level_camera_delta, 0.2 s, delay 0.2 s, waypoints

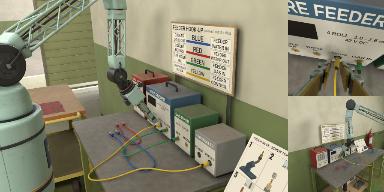R 15 617 1483, 50 83 24, 43 0 -90, 28. Camera 726, -2 31 95, 100 5 0

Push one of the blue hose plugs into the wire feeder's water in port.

R450480500500460500500
